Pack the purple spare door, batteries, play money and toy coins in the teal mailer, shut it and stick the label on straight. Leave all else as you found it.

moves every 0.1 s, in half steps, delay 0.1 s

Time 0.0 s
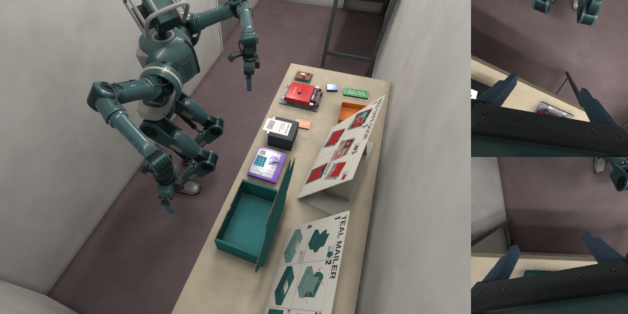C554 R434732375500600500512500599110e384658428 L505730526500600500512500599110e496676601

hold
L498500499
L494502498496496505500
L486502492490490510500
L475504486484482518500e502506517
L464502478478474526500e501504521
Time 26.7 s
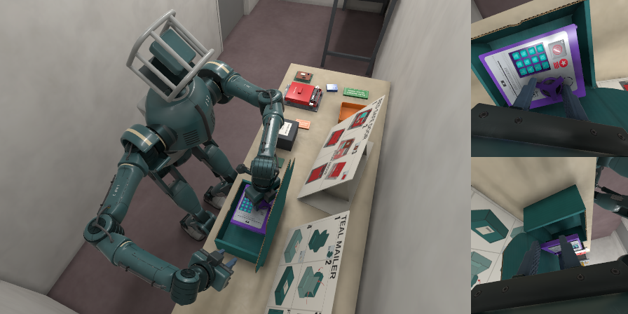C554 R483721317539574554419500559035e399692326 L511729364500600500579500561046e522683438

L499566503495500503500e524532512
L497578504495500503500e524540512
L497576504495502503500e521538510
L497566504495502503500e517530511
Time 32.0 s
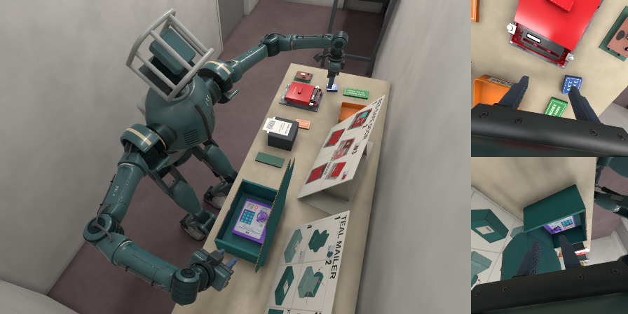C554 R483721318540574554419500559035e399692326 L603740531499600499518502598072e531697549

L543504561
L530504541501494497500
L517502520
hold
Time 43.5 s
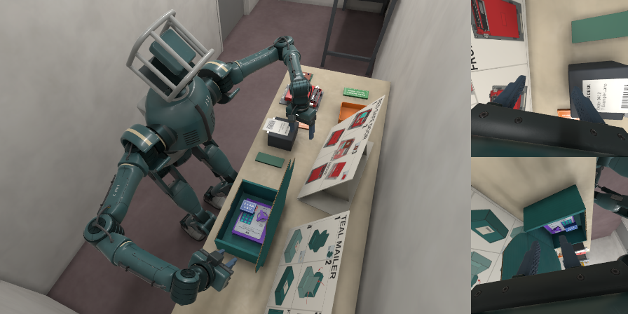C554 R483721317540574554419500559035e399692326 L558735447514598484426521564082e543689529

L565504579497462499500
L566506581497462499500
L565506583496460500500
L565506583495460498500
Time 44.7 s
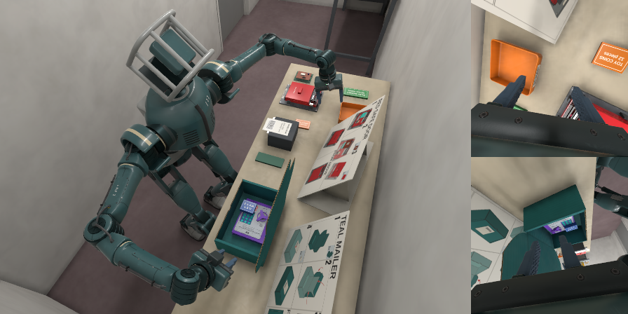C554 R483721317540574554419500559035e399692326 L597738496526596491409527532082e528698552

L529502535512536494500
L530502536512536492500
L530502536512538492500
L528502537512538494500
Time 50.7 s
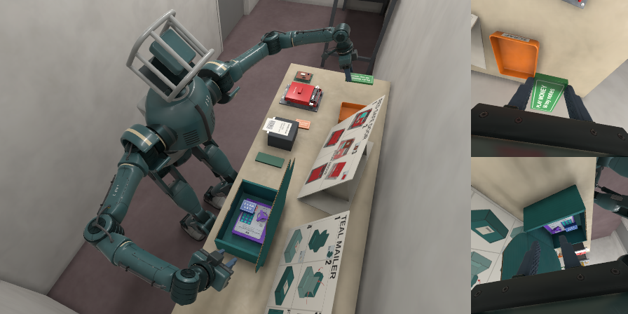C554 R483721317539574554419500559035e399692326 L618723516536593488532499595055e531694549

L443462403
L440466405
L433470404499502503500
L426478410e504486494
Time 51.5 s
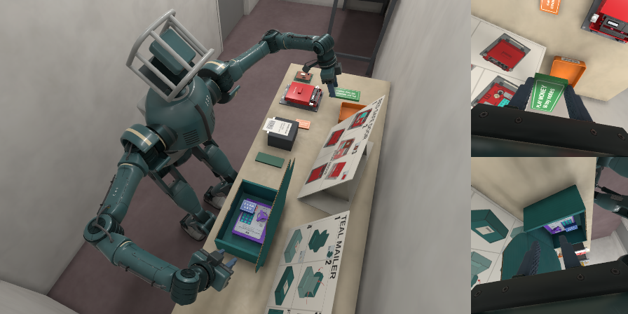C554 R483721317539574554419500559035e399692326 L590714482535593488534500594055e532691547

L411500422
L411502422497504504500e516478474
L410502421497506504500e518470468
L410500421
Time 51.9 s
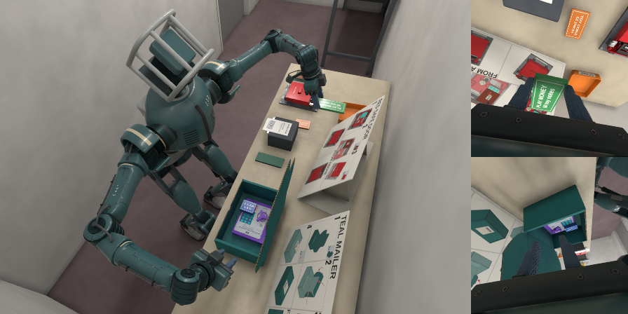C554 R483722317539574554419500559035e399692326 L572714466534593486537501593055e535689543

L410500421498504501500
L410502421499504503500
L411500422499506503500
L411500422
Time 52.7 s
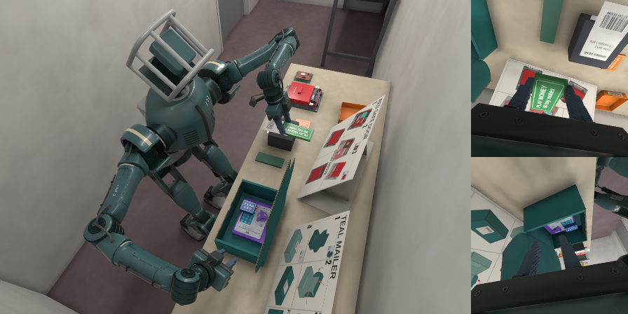C554 R483722317539574554419500559035e399692326 L535714434533593483542502591055e544673516

L411500424499504503500e494460393
L411500422498504501500e486462390
L412500421498506501500e477466390
L418504416498508501500e471474391
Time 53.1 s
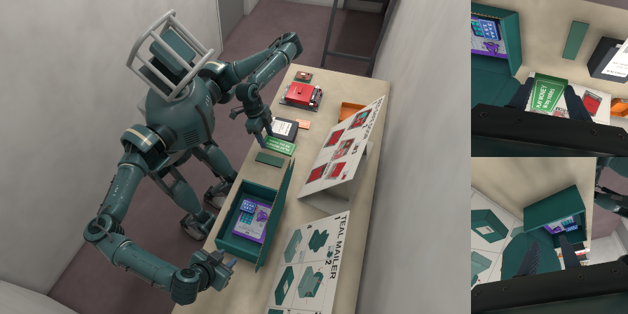C554 R483721317539574554419500559035e399692326 L517714418532593481545503589055e543664493

L428508409496510502500e467486396
L446516400495512503500e468500402
L458520393496514502500
L467522396496514502500
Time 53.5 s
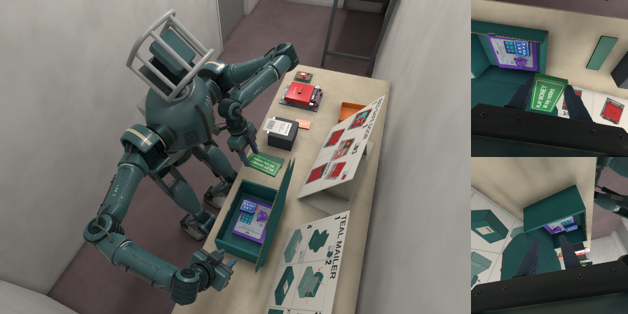C554 R483721317539574554419500559035e399692326 L503716399529593478551505586055e536660471

L470520403496514500500
L479516423494512501500
L486510446496508500500
L495506473
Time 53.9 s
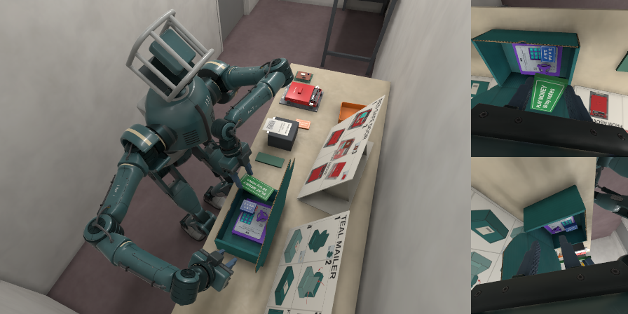C554 R483722317539574554419500559035e399692326 L497720381526593473558507581055e530664455

L499502489
hold
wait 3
L503498501
hold
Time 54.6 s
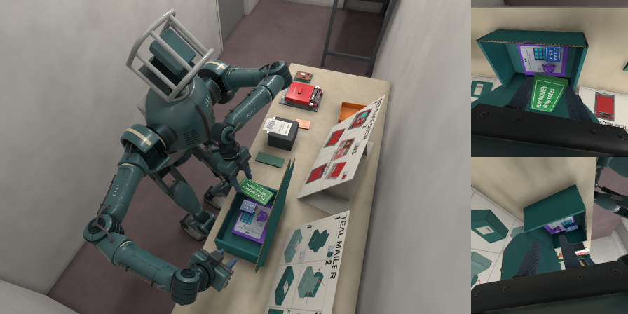C554 R483721317539574554419500559035e399692326 L496720379526593472559507581055e529665453

hold
hold
B499499501
B498495504
B497489507
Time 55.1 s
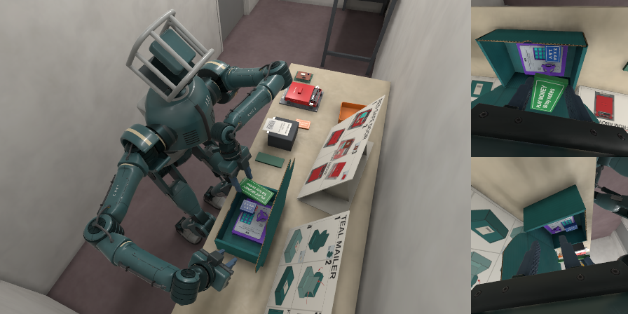C554 R483721317539574554419500558035e399692326 L496720379526593473559507581055e529665453

B495483511
B493478515
B491472519
B491468522
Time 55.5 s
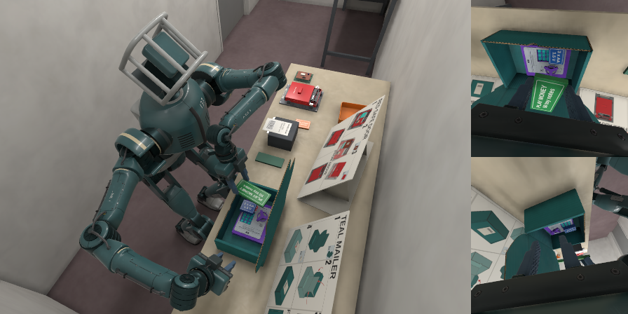C554 R482721315537574555417500556035e397692321 L493720376527593473556507583055e523665452

B490466523
B489464525
B489462526
B489462526
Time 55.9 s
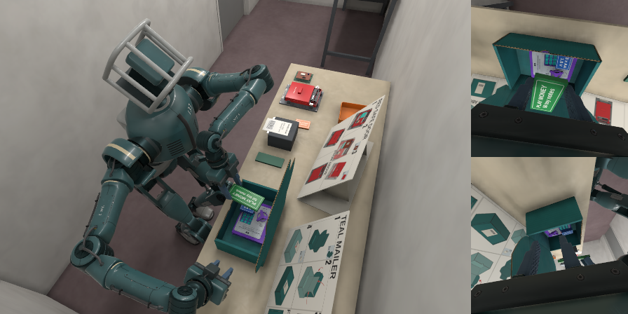C554 R480721309533574558413500549035e394692307 L485720371529592476549507587055e509665448

L500500500 B489463525
B490465523
B491468522
B492471520
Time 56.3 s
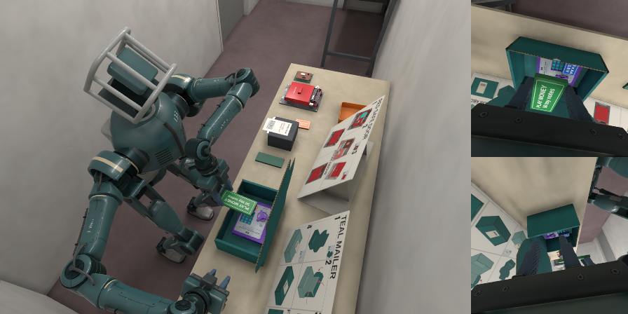C554 R478721303529574560410500543035e393692298 L480720366531592477544507590055e500665445

B492476517
B494481513
B496486509
B498492505
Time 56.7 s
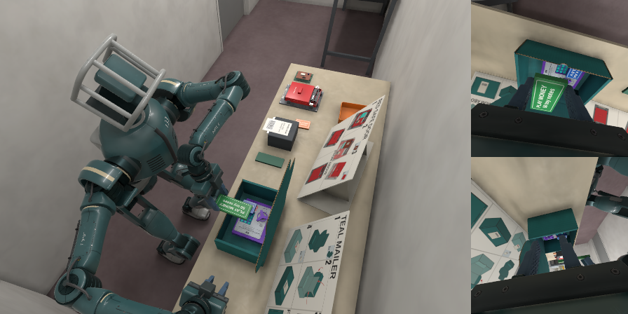C554 R477721299527574561408500539035e392692290 L476720362532592479540507592055e492665442

hold
hold
hold
hold
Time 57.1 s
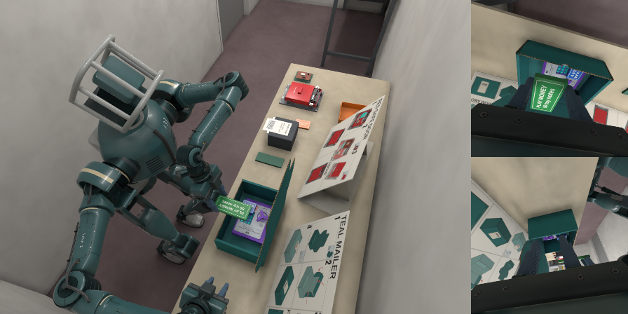C554 R477721299526574562408500539035e392692288 L476720361532592479539507592055e490665441

hold
hold
L517516494
L533534485
L550552479
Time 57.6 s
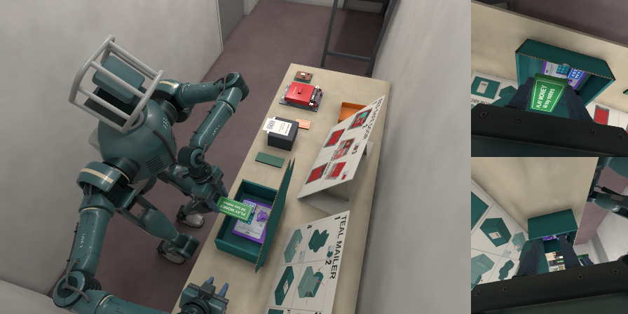C554 R477721299526574562408500539035e392692288 L479723360532593479539507592055e491667441

L558558475
L550550479
L536534487
L517516494
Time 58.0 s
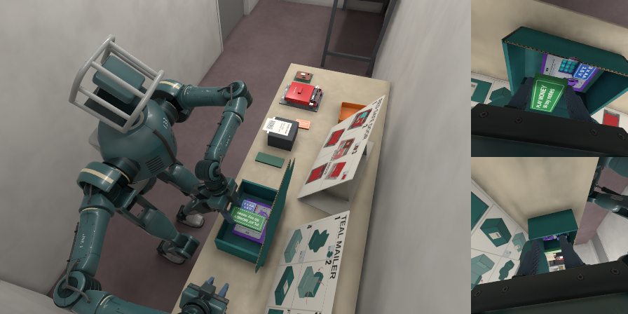C554 R477722299526574562408500539035e392692288 L488733356531593479539507592055e494674439

L508506498
hold
hold
L498520500
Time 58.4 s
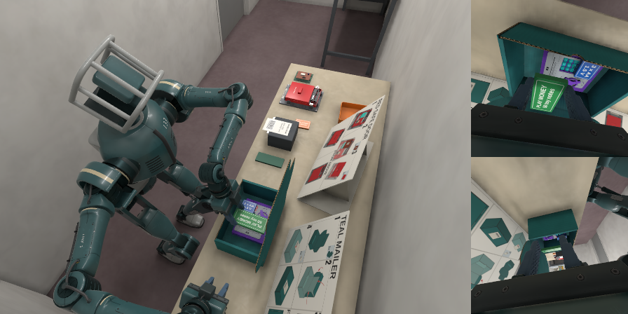C554 R477721299526574562408500539035e392692288 L490734356532593479539507592055e494675439

L498542499e502514493
L498562499e504524491
L500564498e504526491
L498556499
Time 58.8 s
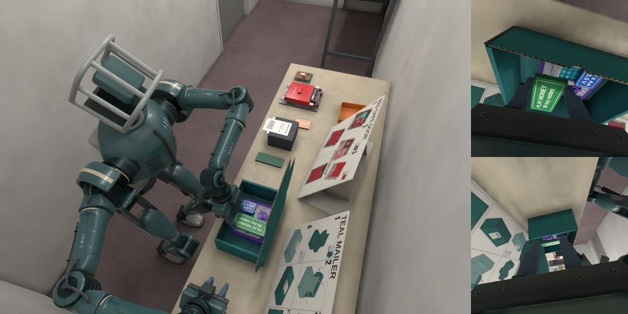C554 R477721299526574562408500539035e392692288 L490743355532593479539507592055e495678438

L498542500
L498534500
L500528500500500500513
L500516500
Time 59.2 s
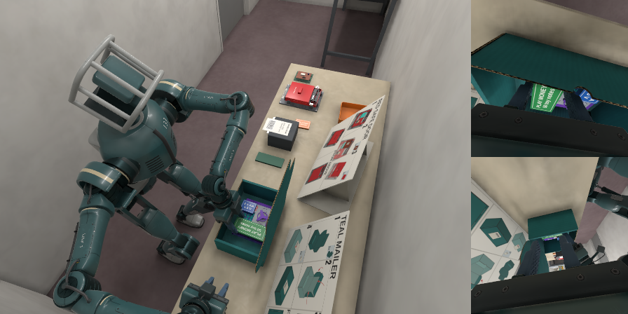C554 R477721299526574562408500539035e392692288 L489752355532593479539507592055e495683436

hold
hold
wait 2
L500474500
L502446500
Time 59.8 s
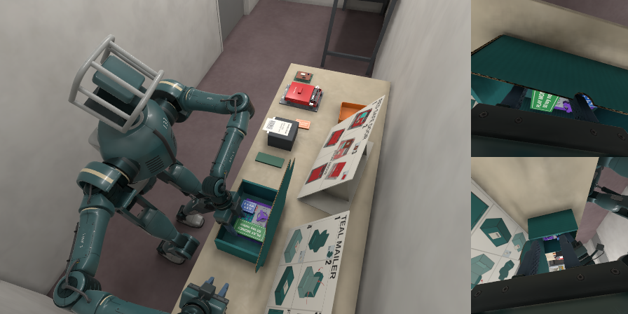C554 R477721299526574562408500539035e392692288 L489753355532593479539507592068e495684436

L503414505e494452516
L510402516500500502508
L528420545503500503500
L545454573503498505500
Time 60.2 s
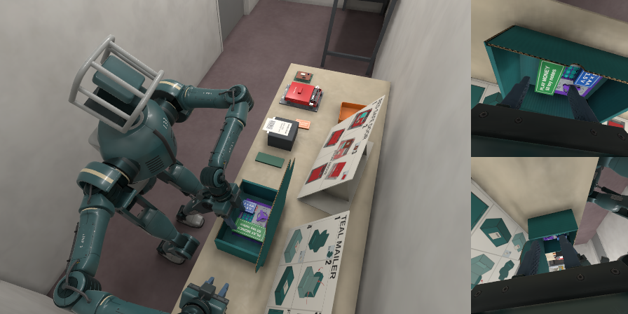C554 R477722299526574562408500539035e392692288 L490738357531593479539507592068e495676440

L558484593504498507500
L562500600504498507500e525504601
L562508600506498507500e519508600
L562508600506498507500e512512598
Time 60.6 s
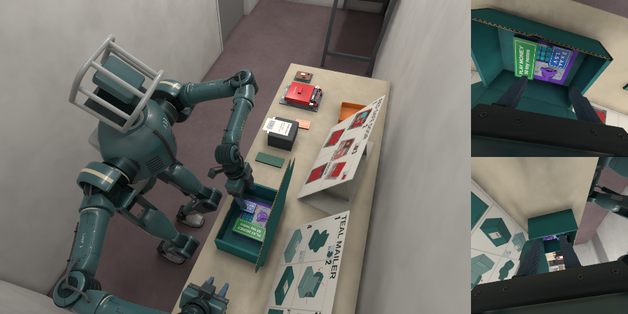C554 R477721299526574562408500539035e392692288 L501732374527594482538507592076e500675458

L560510600506498509500e508518595
L560510600506498509500e501518593
L560510600504498507500e495518588
L562508598504498507500e490516583
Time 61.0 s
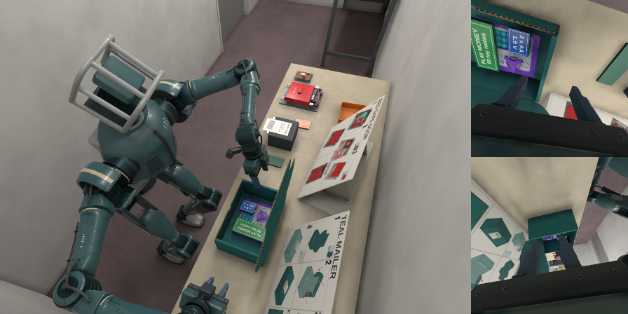C554 R477721299526574562408500539035e392692288 L514734395522596485536506593076e502678478

L562508600506498507500
L562508600506498507500
L562510600506498507500
L562508598506498507500
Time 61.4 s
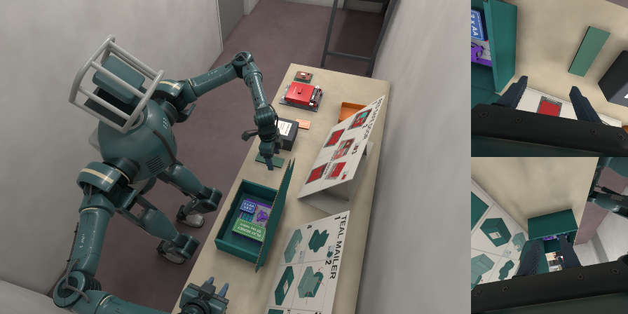C554 R477721299526574562408500539035e392692288 L528736418517598489535505594076e498683498

L560508600506498509500e481510548
L560508600504498507500
L562508600504498507500
L560510600506498507500
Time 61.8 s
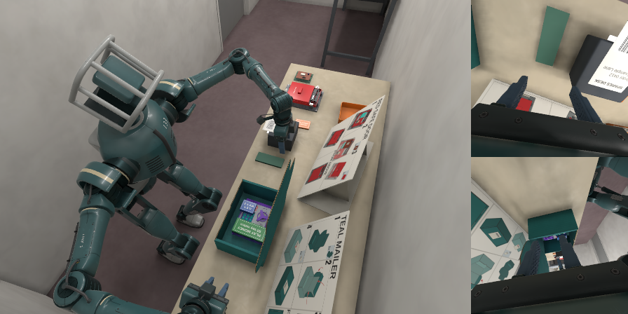C554 R477721299526574562408500539035e392692288 L539737436512599492534504594076e495685506

L562508598506500507500
L560506598506498507500e493504512
L560508598506498507500e499500502
L562506598505498505500
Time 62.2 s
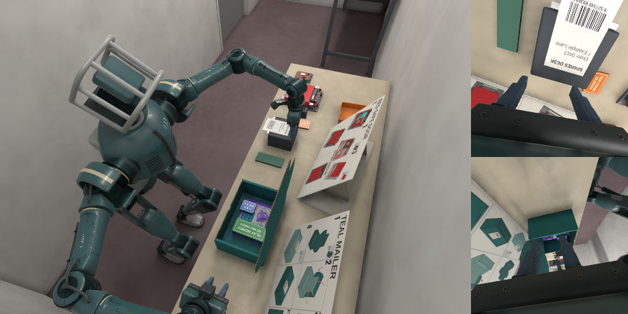C554 R477721299526574562408500539035e392692288 L552739457506600495533503594076e493688510

L558508593505498505500
L553508586505498505500
L542506568505500505500
L528504546
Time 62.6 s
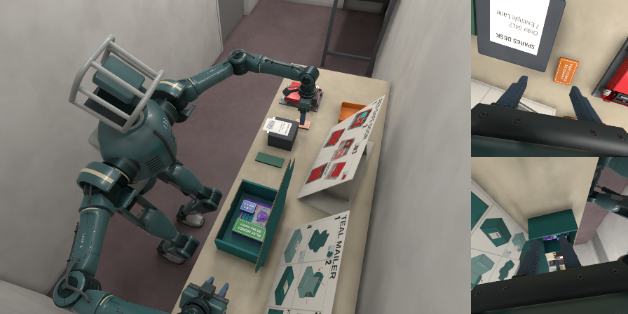C554 R477721299526574562408500539035e392692288 L564741476502600498532501595076e495689508

L516502521
hold
L502500500
hold
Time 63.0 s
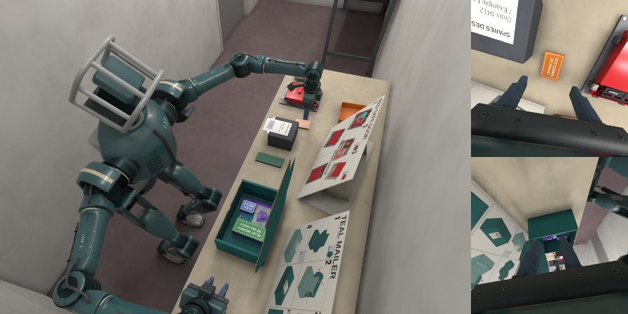C554 R477721299526574562408500539035e392692288 L568741482500600500532500595076e496690506

hold
L500500500
L500512500
L502530501
L503552503
L503566503e504518499
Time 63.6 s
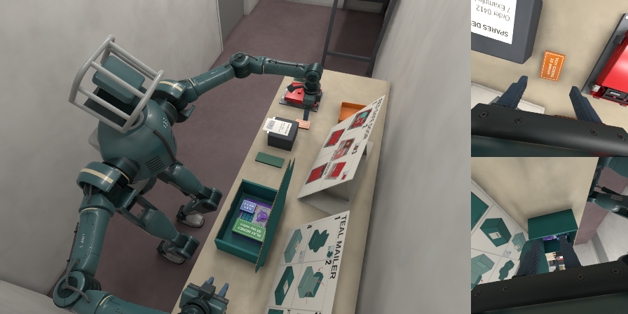C554 R477721299526574562408500539035e392692288 L568744482501600500532500595076e496691506

L501568504500502500500
L500558502
L500546502
L502536500
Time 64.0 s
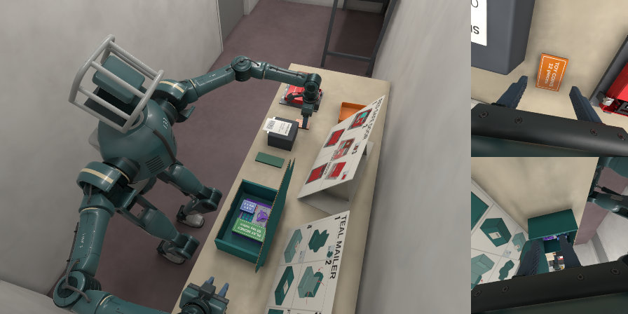C554 R477721299526574562408500539035e392692288 L568757483500600500533500595076e497695506

L502524500
L500512500
hold
hold
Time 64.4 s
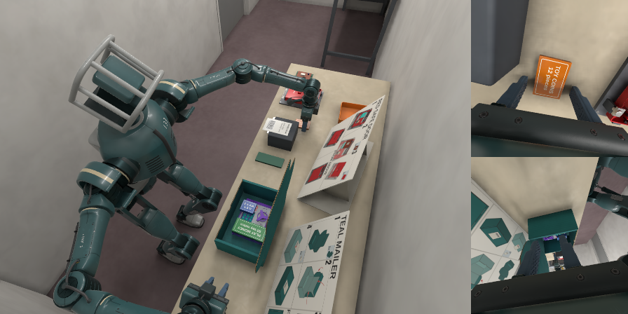C554 R477721299526574562408500539035e392692288 L569763483500600500533500594076e497698505

L500500500500500500460
L500500500500500500460
L500500500500500500460
L500500500500500500460
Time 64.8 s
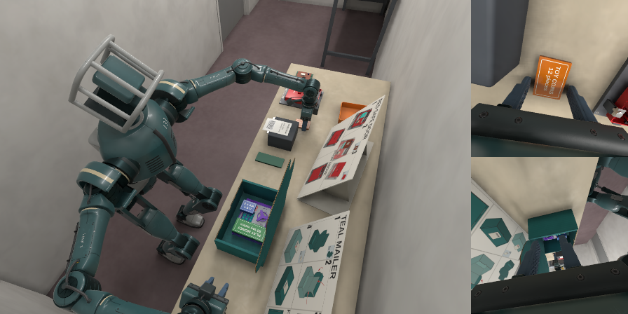C554 R477721299526574562408500539035e392692288 L569763483500600500533500594061e497698505

L500500500500500500460
L500500500500500500460
L500500500500500500490
L500500500500500500490
L500500500500500500490
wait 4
L500474500
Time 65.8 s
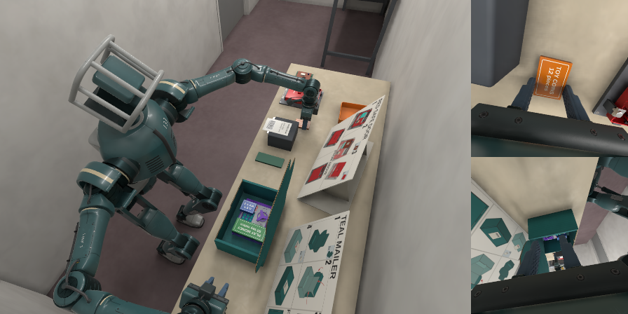C554 R477721299526574562408500539035e392692288 L569763483500600500533500594049e497698505

L500446500
L500414500
L497400497500500502500
L490394486e497454495
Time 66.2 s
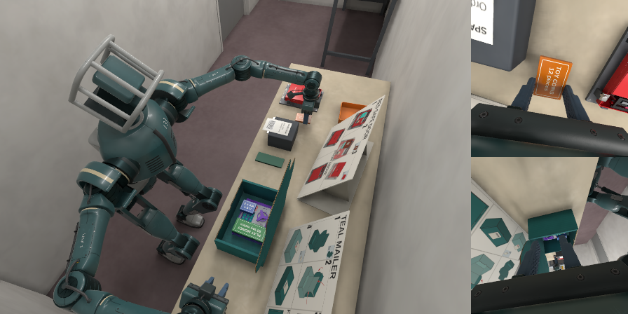C554 R477721299526574562408500539035e392692288 L569750483501600500533500595049e497694506

L480402468
L461434442
L445470419498502500500
L437492407
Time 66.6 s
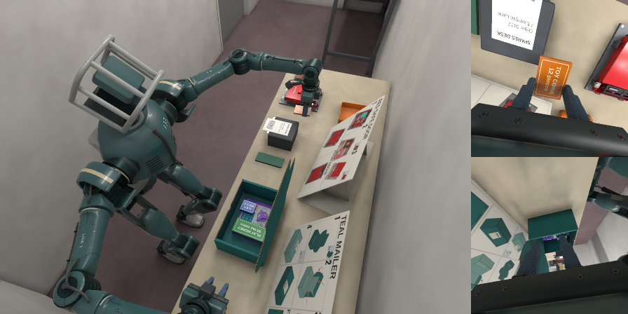C554 R477721299526574562408500539035e392692288 L563733475500600500533500594049e495686506

L436500403497502503500e498494500
L436502401e502490491
L434502401497502503500e505490486
L434502403e509492479
